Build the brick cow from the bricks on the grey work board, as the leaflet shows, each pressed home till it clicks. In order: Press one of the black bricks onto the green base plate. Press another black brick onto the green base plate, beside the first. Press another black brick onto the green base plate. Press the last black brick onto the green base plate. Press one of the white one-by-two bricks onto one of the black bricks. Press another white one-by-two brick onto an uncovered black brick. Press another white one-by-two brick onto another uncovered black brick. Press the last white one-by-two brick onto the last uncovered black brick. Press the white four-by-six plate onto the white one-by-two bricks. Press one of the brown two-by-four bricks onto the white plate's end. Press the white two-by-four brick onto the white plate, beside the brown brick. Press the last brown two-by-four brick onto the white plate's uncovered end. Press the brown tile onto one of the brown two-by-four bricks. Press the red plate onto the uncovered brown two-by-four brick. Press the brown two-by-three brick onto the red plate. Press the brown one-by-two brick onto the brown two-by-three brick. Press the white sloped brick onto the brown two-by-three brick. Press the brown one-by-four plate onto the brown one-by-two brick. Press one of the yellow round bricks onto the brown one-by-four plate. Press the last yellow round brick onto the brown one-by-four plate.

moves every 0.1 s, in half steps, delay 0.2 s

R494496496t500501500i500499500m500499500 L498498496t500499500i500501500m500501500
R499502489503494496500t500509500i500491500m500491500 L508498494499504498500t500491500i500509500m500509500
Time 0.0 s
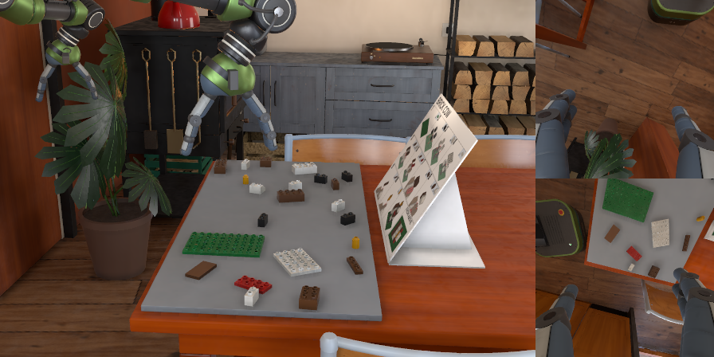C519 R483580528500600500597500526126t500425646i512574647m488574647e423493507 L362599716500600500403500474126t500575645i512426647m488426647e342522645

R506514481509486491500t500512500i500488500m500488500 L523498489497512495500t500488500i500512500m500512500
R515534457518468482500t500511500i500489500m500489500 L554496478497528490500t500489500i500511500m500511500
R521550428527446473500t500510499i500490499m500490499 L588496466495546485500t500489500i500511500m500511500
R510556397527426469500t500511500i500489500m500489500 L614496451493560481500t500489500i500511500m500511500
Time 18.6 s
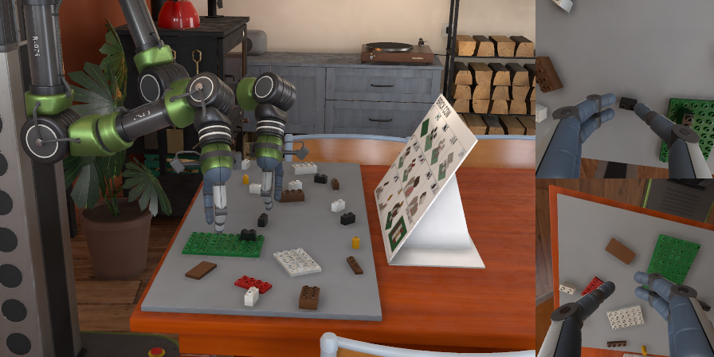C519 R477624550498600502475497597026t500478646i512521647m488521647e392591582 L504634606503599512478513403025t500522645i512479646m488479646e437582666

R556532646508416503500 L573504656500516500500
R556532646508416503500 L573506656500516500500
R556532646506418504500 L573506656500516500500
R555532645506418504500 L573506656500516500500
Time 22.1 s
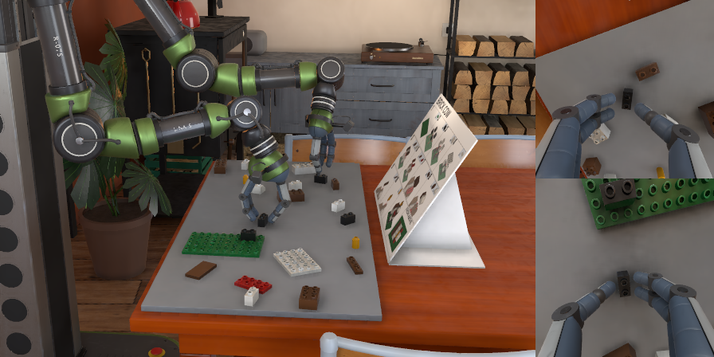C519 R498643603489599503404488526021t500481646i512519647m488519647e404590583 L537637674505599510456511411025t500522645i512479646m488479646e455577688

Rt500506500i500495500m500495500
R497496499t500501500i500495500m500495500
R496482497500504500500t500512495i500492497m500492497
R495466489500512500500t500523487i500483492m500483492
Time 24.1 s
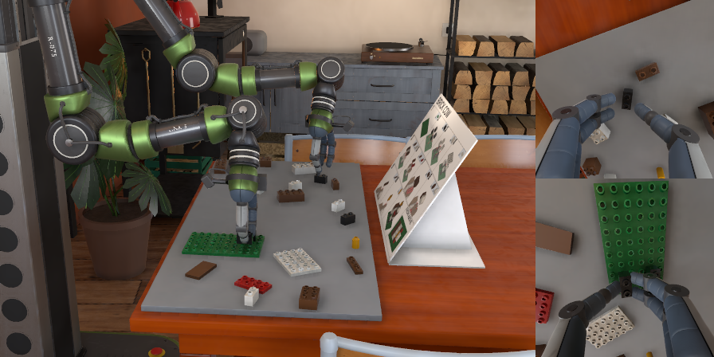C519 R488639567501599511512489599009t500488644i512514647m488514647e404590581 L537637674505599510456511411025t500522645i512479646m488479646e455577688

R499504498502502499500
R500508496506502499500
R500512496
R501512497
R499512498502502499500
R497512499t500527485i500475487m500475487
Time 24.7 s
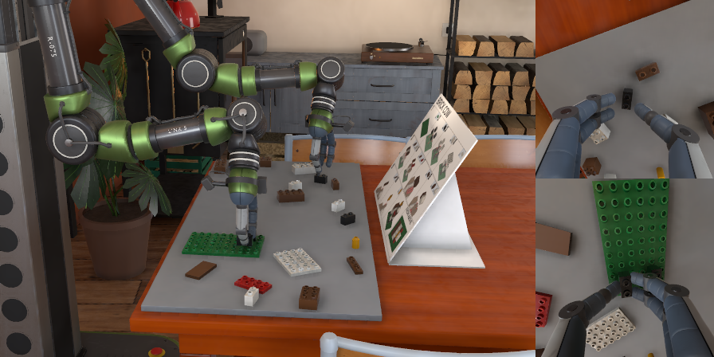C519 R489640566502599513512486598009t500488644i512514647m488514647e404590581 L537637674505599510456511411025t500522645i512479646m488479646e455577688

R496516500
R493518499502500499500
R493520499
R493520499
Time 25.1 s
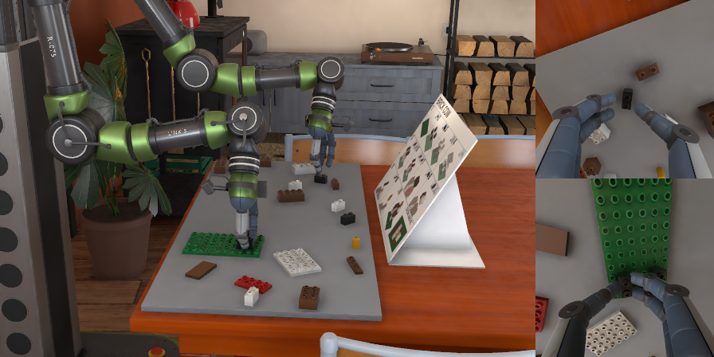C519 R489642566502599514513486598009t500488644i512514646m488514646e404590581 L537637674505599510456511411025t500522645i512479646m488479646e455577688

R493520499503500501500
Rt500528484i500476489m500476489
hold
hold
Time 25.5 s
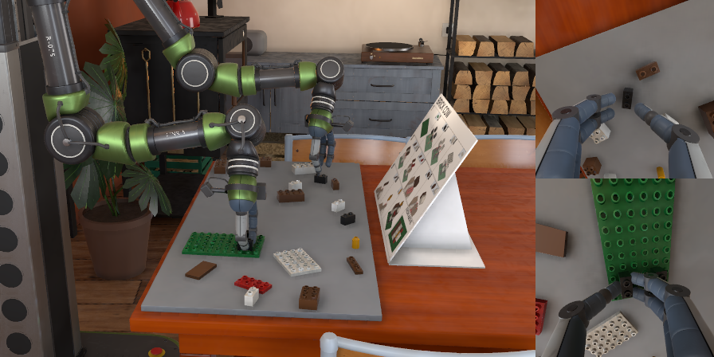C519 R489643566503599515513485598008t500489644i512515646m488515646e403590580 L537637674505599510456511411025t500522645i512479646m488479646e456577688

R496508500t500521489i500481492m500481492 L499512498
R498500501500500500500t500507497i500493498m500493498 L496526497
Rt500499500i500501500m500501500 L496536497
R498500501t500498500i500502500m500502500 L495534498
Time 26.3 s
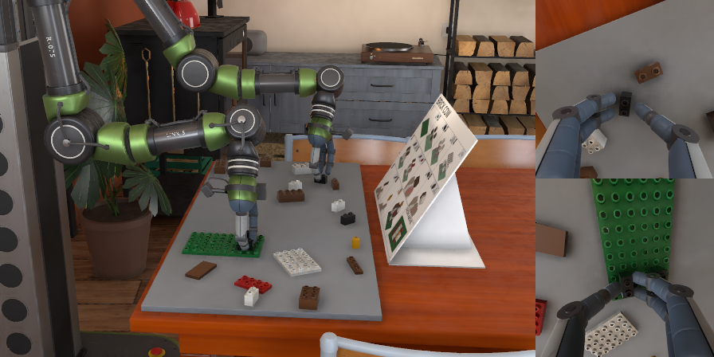C519 R489643566503599516513484598013t500488643i512518647m488518647e403591580 L537642674505599510456512411025t500522645i512479646m488479646e455577688

Rt500496501i500500499
Rt500496501
Rt500495501
hold
R497490499t500491502i500502501m500501500 L498500501t500496500i500504500m500504500
R497468499t500489503 L496500502
R489446481497502499500t500489503 Lt500496500i500504500m500504500
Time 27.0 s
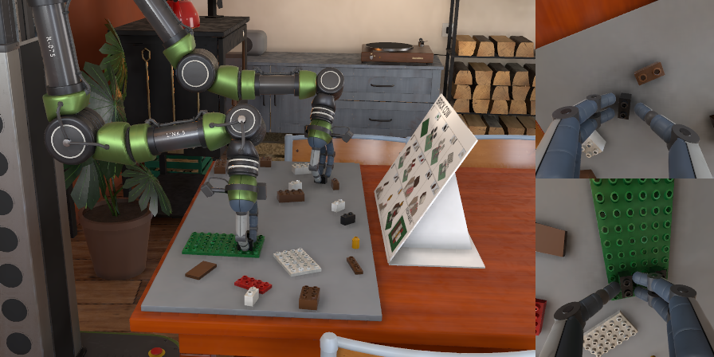C519 R489643566503599516513484598017t500485643i512519646m488520647e403591580 L537643674505599510456511411025t500522645i512479646m488479646e456577688

R473428449493502499500t500497501 L496500502t500496500i500504500m500504500
R450426411487504502500t500502500 Lt500496500i500504500m500504500
R432438378484504503500 Lt500496500i500504500m500504500
R419450361483506506500 L496488497t500501500i500504500m500504500
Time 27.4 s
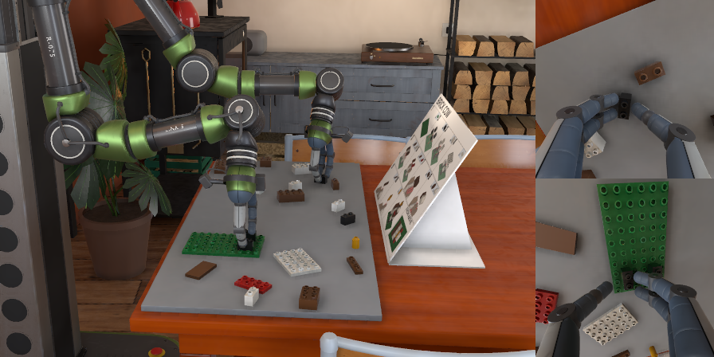C519 R488636563504599514514485598029t500474646i512521647m488521647e403591580 L536644674505599510456511411016t500517645i512484646m488484646e455577688

R418460353483506506500 L493472495t500494498i500504499m500504499
R425468368485504505500 L480456472500496500500t500482492i500512495m500512495
R439474394487504504500 L456448437500492500500t500472484i500519490m500519490
R457482430488502503500 L431456400500490500500t500471483i500522489m500522489
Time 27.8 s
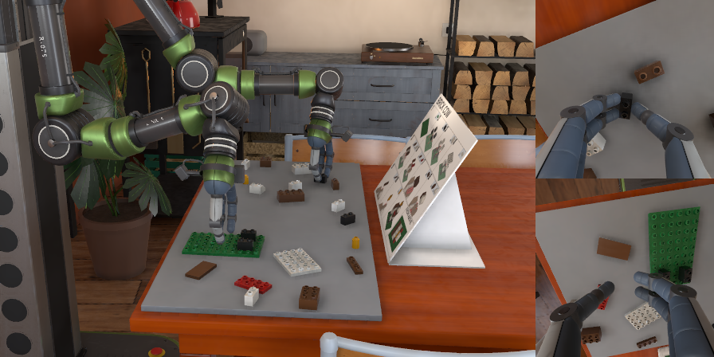C519 R477627543502600507516493598026t500477646i512521647m488521647e398591580 L536642674505599510456511411013t500516646i512486647m488486647e455577688

L415470375500488500500i500523489m500523489
R488496484 L406486361500486500500t500473485
L402496358498486501500
L401500357498486501500
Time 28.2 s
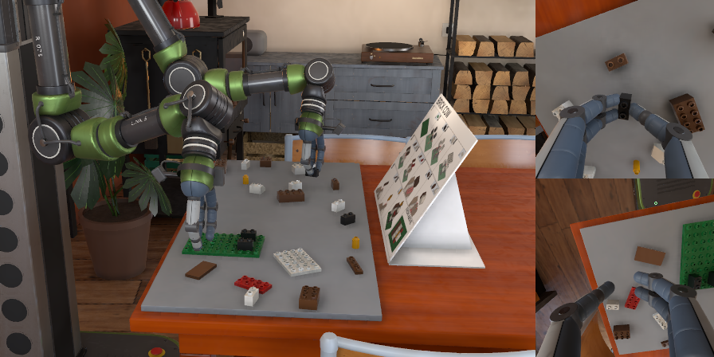C519 R469624529500600501518499598026t500477646i512521647m488521647e396591581 L528636661505599511460512409009t500513644i512486646m488486646e447581685

L401500357498486501500
L401502357498486501500
L402504358498484501500
L402506358498484501500
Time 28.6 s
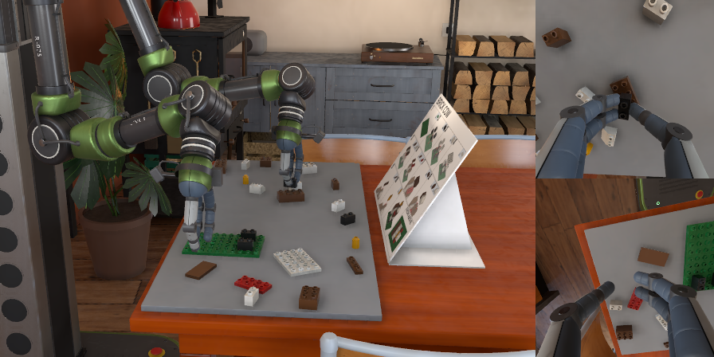C519 R468624528500600500518500598026t500477646i512521647m488521647e396591581 L513635639504599511467512406009t500513644i512486646m488486646e436585679

L402508358498486501500
L401508357497486499500
L401508357497486499500
L402508358497486499500
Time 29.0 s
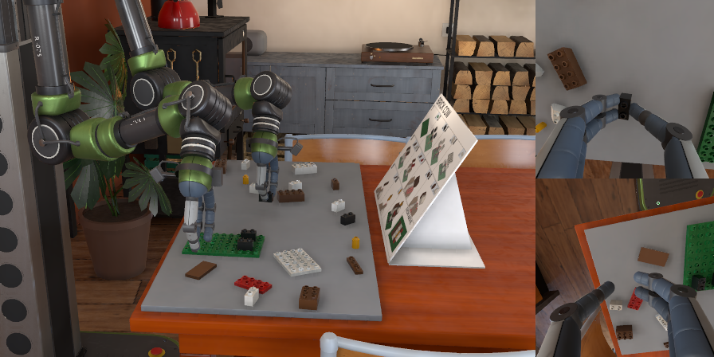C519 R469624528500600500518500598026t500477646i512521647m488521647e396591581 L498636616502599512475512404009t500513644i512486646m488486646e430586675

L406506361497486499500
L417506380498488501500
L435508407498490501500
L458506440t500474486i500524488m500524488
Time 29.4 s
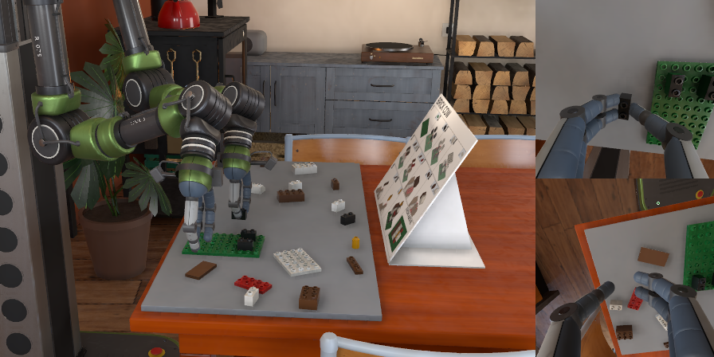C519 R469624528500600500518500598026t500477646i512521647m488521647e396591581 L483638593502599512483512402009t500513644i512486646m488486646e427586668

L476504469
hold
hold
hold
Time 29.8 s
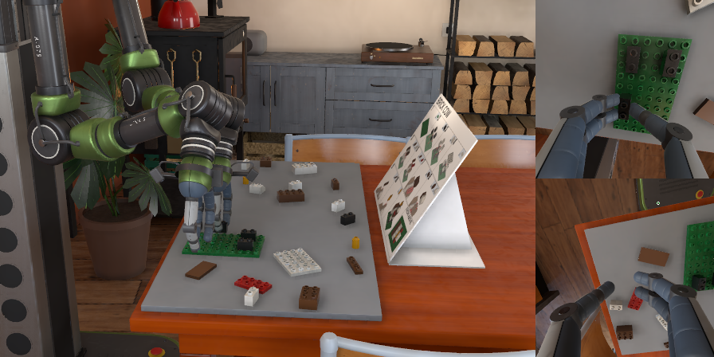C519 R469624528500600500518500598026t500477646i512521647m488521647e396591581 L474639581501599512487512402009t500513644i512486646m488486646e426584662

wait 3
L500500504
hold
hold
L499498503
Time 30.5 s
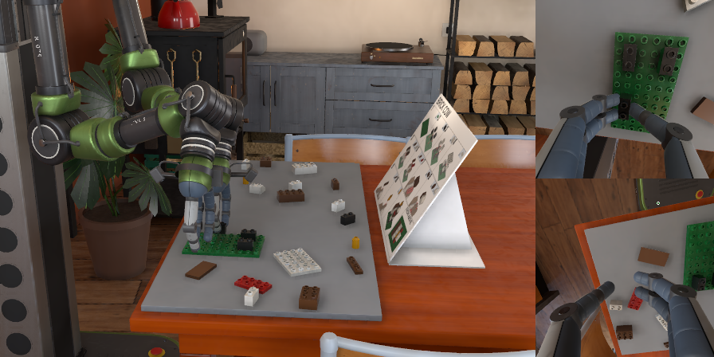C519 R469624528500600500518500598026t500477646i512521647m488521647e396591581 L474639580501599511487511401009t500513644i512486646m488486646e426584662

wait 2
L498504501
L498508501502498499500
L498512501
L498510501
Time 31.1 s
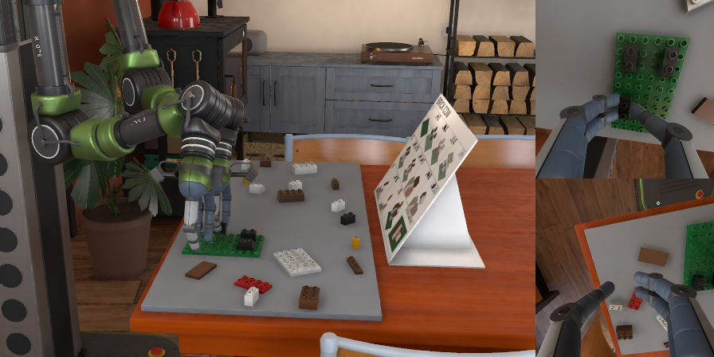C519 R469624528500600500518500598026t500477646i512521647m488521647e396591581 L474639580501599511487511401009t500513644i512486646m488486646e426584662

L498510501
L498512501
L496516502
L496518502502500499500
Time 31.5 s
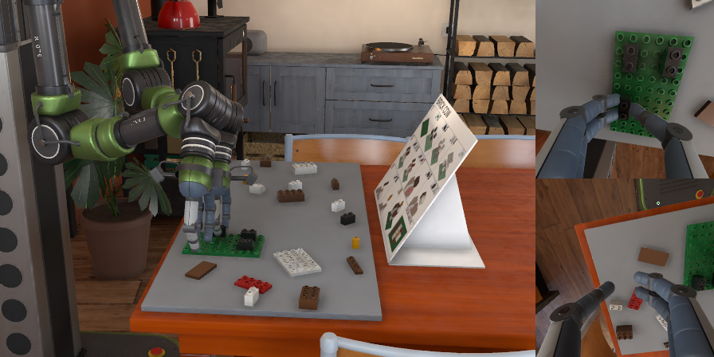C519 R469624528500600500518500598026t500477646i512521647m488521647e396591581 L474641580501599512488512401009t500513644i512486646m488486646e426584662

L495518504
L495518504
Lt500475487
L495516504503502501500
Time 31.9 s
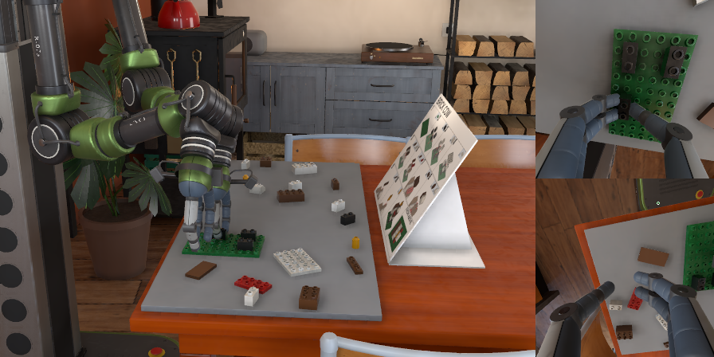C519 R468624528500600500518500598026t500477646i512521647m488521647e396591581 L474643580502599512488513402009t500513644i512487646m488486646e426584662

Lt500473485i500523490m500523490
hold
hold
L497508504500500500500t500479490i500518493m500518493
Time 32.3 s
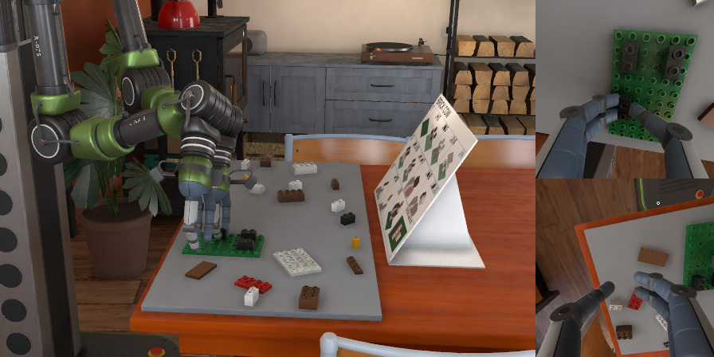C519 R468624528500600500518500598026t500477646i512521647m488521647e396591581 L474643580502599513488513402009t500512644i512486646m488486646e426584661

L497502504t500493497i500506498m500506498
L499500503t500501500i500499500m500499500
Lt500502500i500498500m500498500
R498498501 L497500504t500503500i500497500m500497500
L497494504t500504500i500497500m500497500
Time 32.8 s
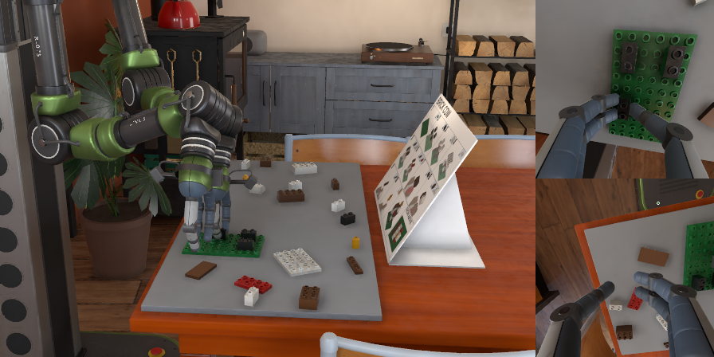C519 R469624528500600500518500598026t500477646i512521647m488521647e396591581 L474643580502599513487513402011t500513644i512485646m488485646e426584661

L497478504
R502498504 L502460508500498500500t500504501
R511500514500496500500 L522442532497488499500i500498500m500498500
R527504529502492499500 L544436563496476500500t500503501
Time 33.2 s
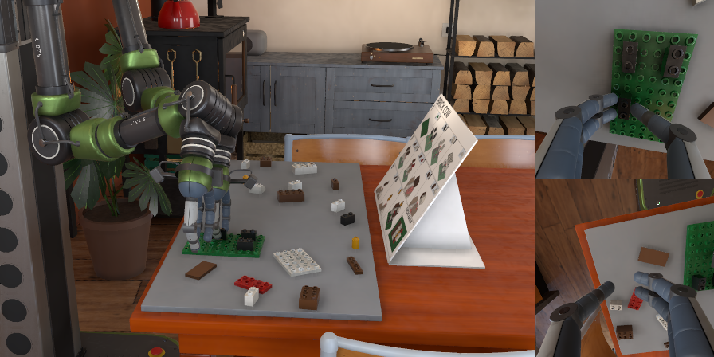C519 R469624528500600500518500598026t500477646i512521647m488521647e396591581 L474642580502599513487513402018t500517644i512482646m488482646e426584661

R554508556502484499500 L571446597494466501500t500503501m500498500
R579512580504476498500 L587460620494458501500i500499500
R599514599504470500500 L596476633496456500500
R609516609504466500500 L600482638496454500500
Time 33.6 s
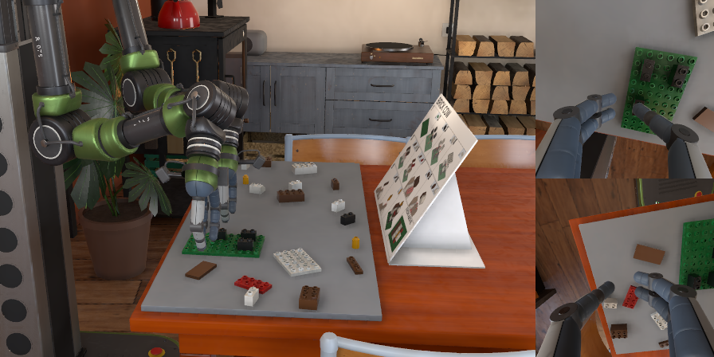C519 R472625532500600500515500599026t500477646i512521647m488521647e397591580 L480633587501599511497511401023t500520645i512480646m488480646e426585666

R613516614504466500500 L600484638495454498500
R613516614506466499500 L600484638495454498500
R614516616506466499500 L599482639494454496500
R614516616506464499500 L601482640496454495500
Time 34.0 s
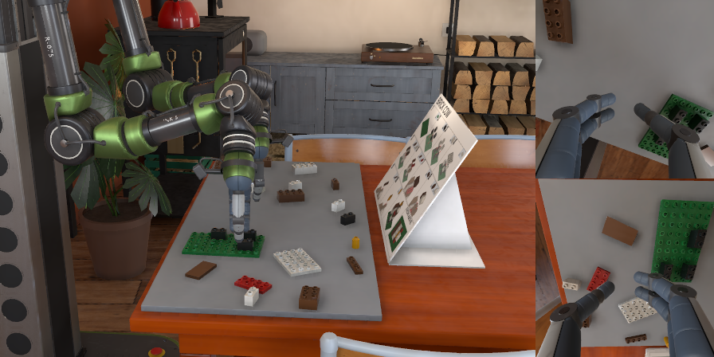C519 R489627548499600502498498600026t500477646i512521647m488521647e406590579 L495630608498600508521508403025t500521645i512479646m488479646e426587675

R614516616506464499500 L599484641496454495500
R613516614506464499500 L600484638496454495500
R615516613506466499500 L597484635496454495500
R616516615506466499500 L593484628496456495500
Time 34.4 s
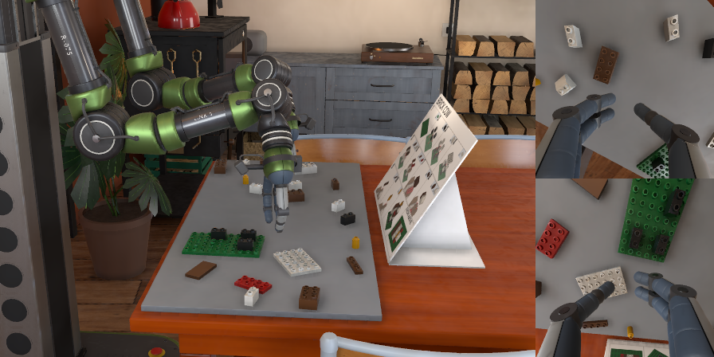C519 R507630566498600505478495598026t500477646i512521647m488521647e419588581 L511627630498600503545504411025t500521645i512479646m488479646e428588680

R616516615506466499500 L576486606498464496500
R615516613504464500500 L555490578498474496500
R611516610505466502500 L531494545
R603514603504468500500 L513496523
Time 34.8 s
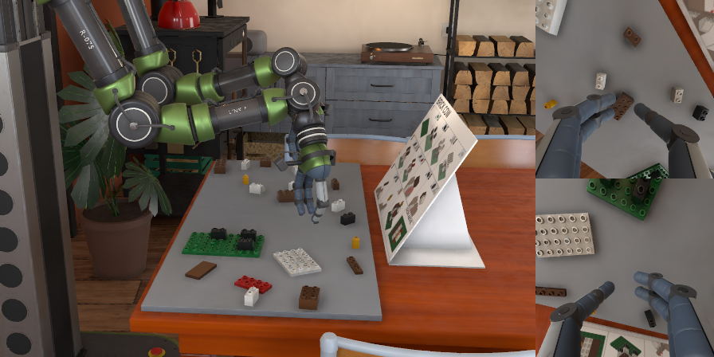C519 R525633584496600507461492592026t500477646i512521647m488521647e435582586 L526625650499600500565501424025t500521645i512479646m488479646e433587684

R583510584504474500500 L503496507502498499500
R560508560504480498500 L499498503
R534504533
hold
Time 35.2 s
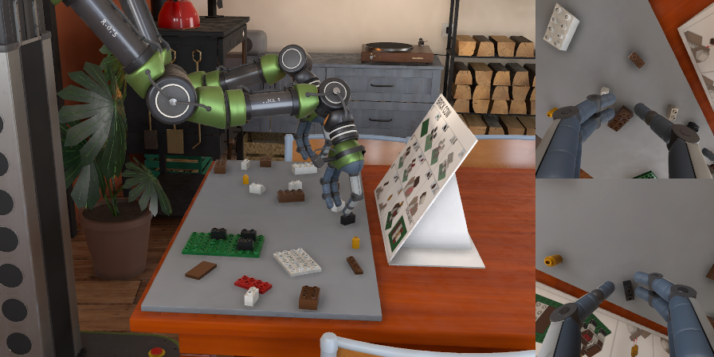C519 R542636601493599508445490583026t500477646i512521647m488521647e451572593 L531624656500600500570500428025t500521645i512479646m488479646e435586685

hold
hold
hold
hold
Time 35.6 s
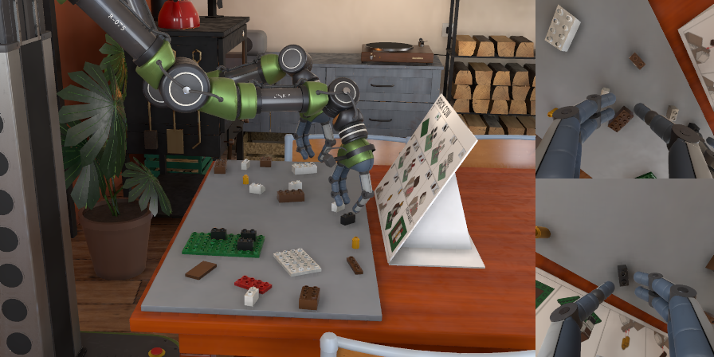C519 R547637605493599509441489580026t500477646i512521647m488521647e456568595 L531624656500600500570500428025t500521645i512479646m488479646e435586685

hold
R499498498 L499498498
L498498496
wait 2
L497498499
hold
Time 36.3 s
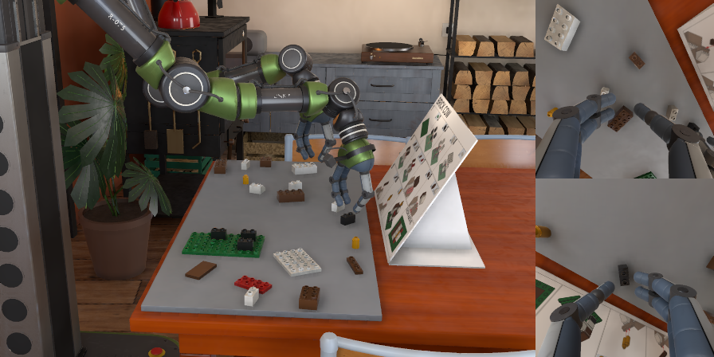C519 R547637605494599509441489580026t500477646i512521647m488521647e456568595 L531624656500600500570500428025t500521645i512479646m488479646e435586685

hold
R496510500
R494524501500498500500
R494532501
R496532500
R497524499
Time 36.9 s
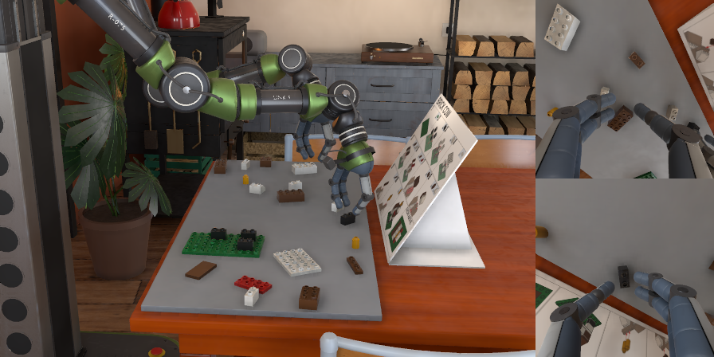C519 R547639605494599509441489580026t500477646i512521647m488521647e456568595 L531624656500600500570500428025t500521645i512479646m488479646e435586685

R497516499
hold
hold
hold
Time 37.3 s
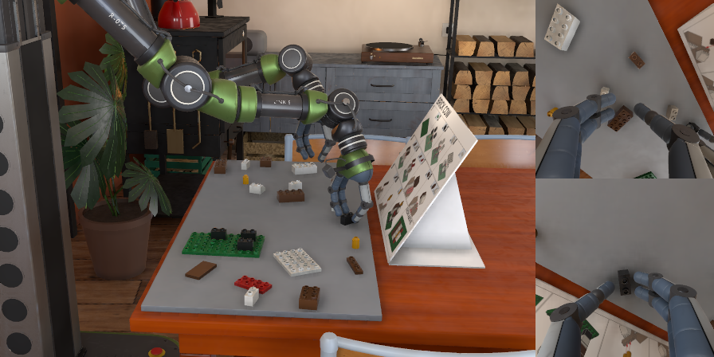C519 R547643605493599509440489580026t500477646i512521647m488521647e457567595 L531624656500600500570500428025t500521645i512479646m488479646e435586685

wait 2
R497500499t500505500i500496500m500495500
R496502500501502502500i500495500
Rt500506500i500495500m500494500
Rt500506500i500495500m500494500
Rt500506500i500495500m500494500
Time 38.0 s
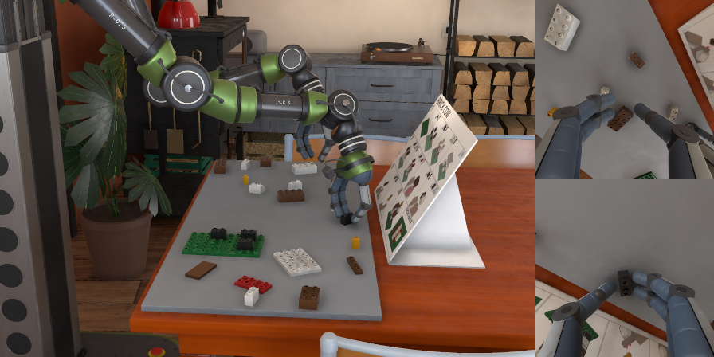C519 R546643605493599509441489580020t500481646i512518647m488518647e457567595 L531624656500600500570500428025t500521645i512479646m488479646e435586685

R497496499t500501500i500494500m500494500
R492482497499502498500t500507497i500495498m500495498
R480466490499506498500t500518491i500487494m500486493
R445460473500516500500t500529483i500480489m500479489
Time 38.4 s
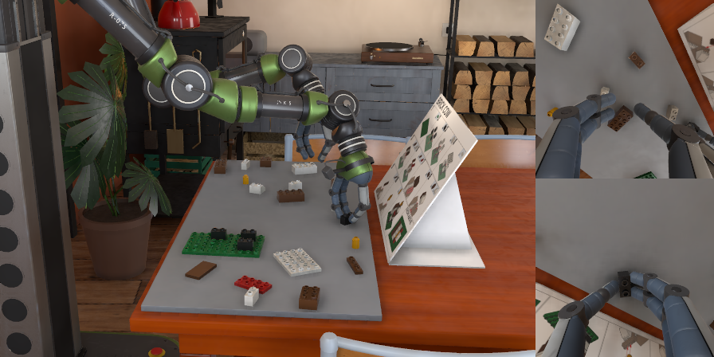C519 R546644605493599509441488580012t500484646i512515647m488514648e457566595 L531624656500600500570500428025t500521645i512479646m488479646e435586685

R404462453500528500500t500530482i500477489m500477488
R372472438500536500500i500477489
R354476429500542500500t500528484m500476488
R346480426501544502500
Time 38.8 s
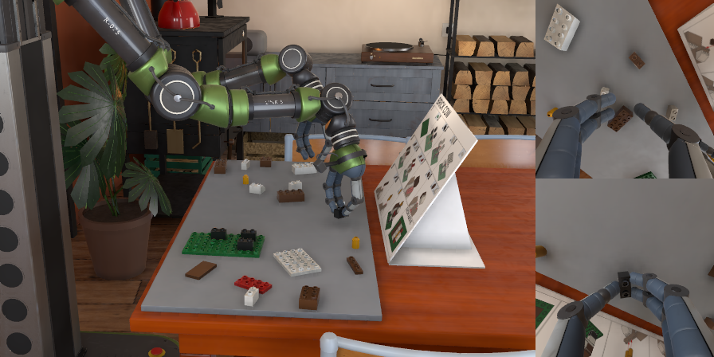C519 R540639602494599509447489584009t500487644i512513646m488513647e449573593 L531624656500600500570500428025t500521645i512479646m488479646e435586685

R345482424501544502500
R343484425501544502500
R343486425499544503500
R343490425499544503500
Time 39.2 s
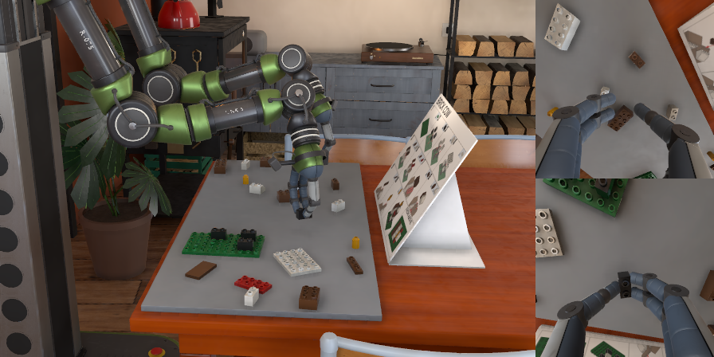C519 R517635590497599511467489594009t500487644i512513646m488513647e428585586 L530624656500600500570500428025t500521645i512479646m488479646e435586685

R345496424499544503500
R349504427499544503500
R358514431499542503500
R390526447499534503500
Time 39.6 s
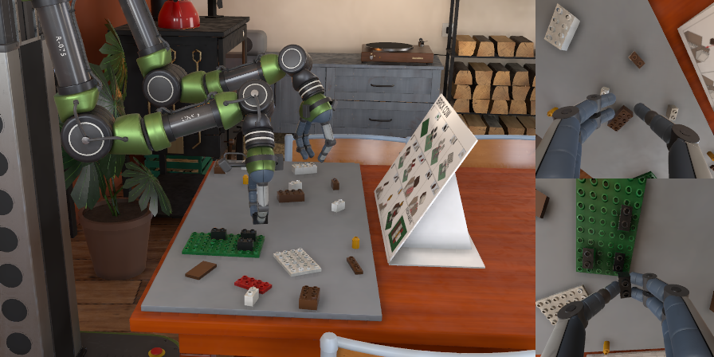C519 R493633579500599512490489599009t500487644i512513646m488513647e407590582 L531624656500600500570500428025t500521645i512479646m488479646e435586685

R425532465500524500500
R461528483
hold
R495506498498502501500
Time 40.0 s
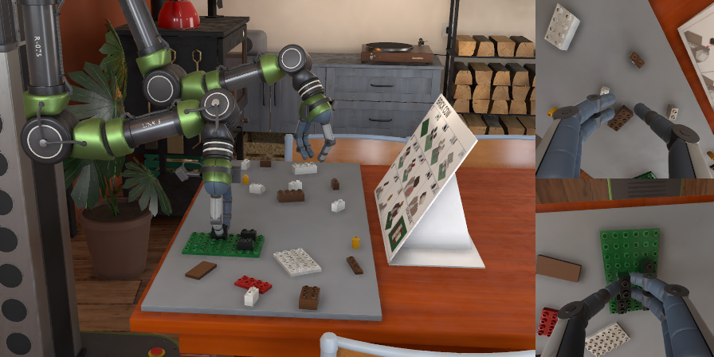C519 R475637569501599512510488599009t500487644i512513646m488513647e390591581 L530624656500600500570500428025t500521645i512479646m488479646e435586685

hold
hold
hold
R498504501500498500500
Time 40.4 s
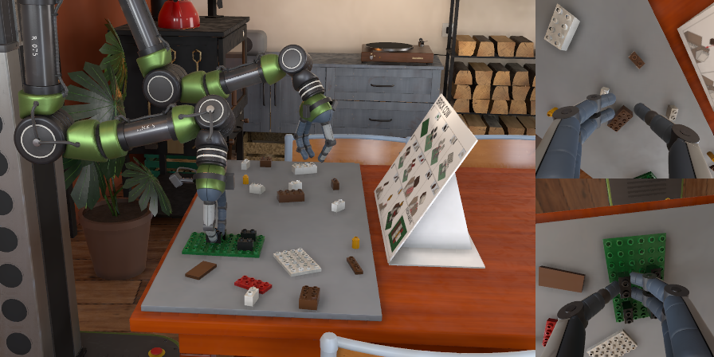C519 R473639568502599511513489599009t500487644i512513646m488513647e388590581 L531624656500600500570500428025t500521645i512479646m488479646e435586685

R500508500500496500500t500527485i500476488m500475487
R500512500
R499514498
R497514499
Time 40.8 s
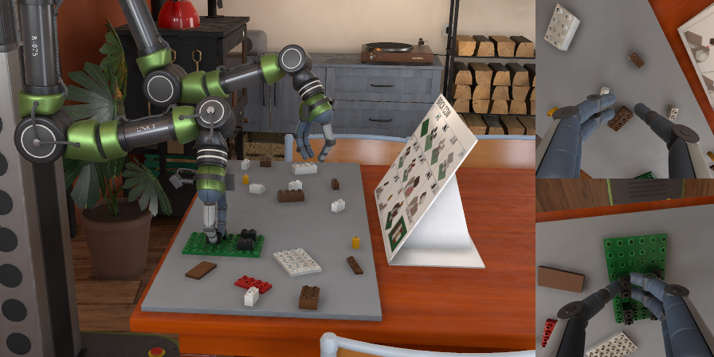C519 R473640568501599511512489599009t500487644i512513646m488513646e388590581 L531624656500600500570500428025t500521645i512479646m488479646e435586685

R497514499
R496514500
R496518500502500499500
R494522501503500501500
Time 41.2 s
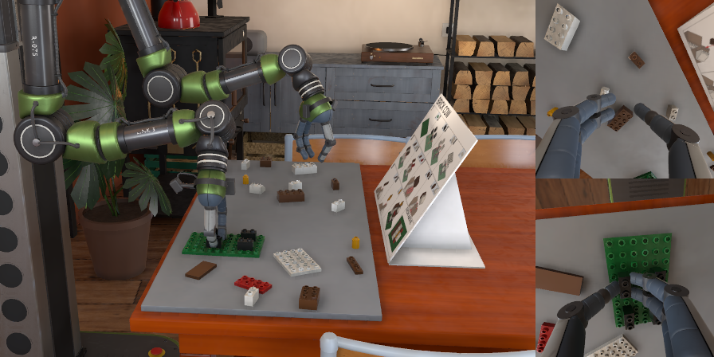C519 R473642568501599511511489599009t500487644i512513646m488513646e388590581 L531624656500600500570500428025t500521645i512479646m488479646e435586685

R493524499
R494524501t500529484i500478490m500477489
R494522501501500502500
hold
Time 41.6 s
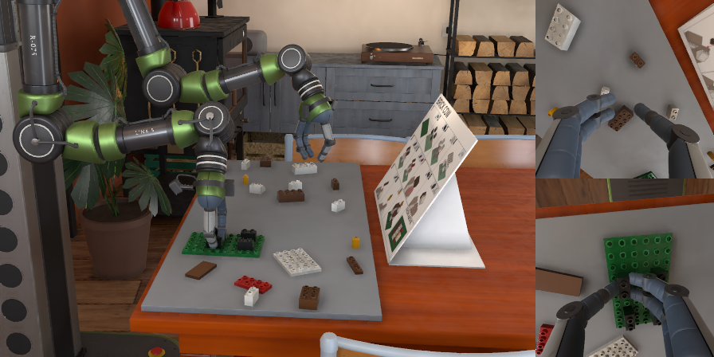C519 R473642568502599512511488599008t500486644i512512645m488511645e388590581 L530624656500600500570500428025t500521645i512479646m488479646e435586685

hold
R496500500
R497484499500500500500
R499480498
hold
